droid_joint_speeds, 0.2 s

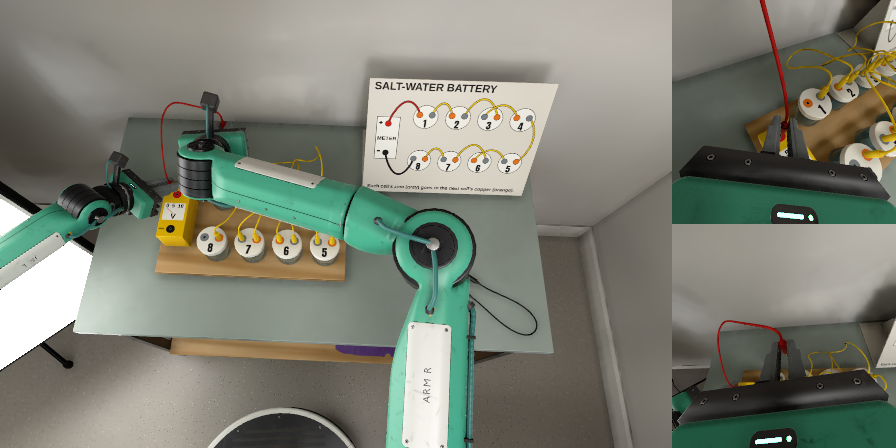R joints 101 11 -103 80 -130 65 81, 794 24 327, 79 2 -61, 3 -100 0, 10. L joints 78 43 -96 81 -91 26 -8, 775 188 136, 55 -52 -66, -69 -73 0, 10. Torso joints 644. Base. Camera 286 -170 1062, 38 -2 -93, -4 -100 1

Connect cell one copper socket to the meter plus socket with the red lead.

[0.00, 0.00, 0.00, 0.00, 0.00, 0.00, 0.00, 1.00, -0.01, 0.00, 0.00, 0.00, -0.01, -0.01, 0.00, 1.00, 0.000, 0.000, 0.000, 0.00]
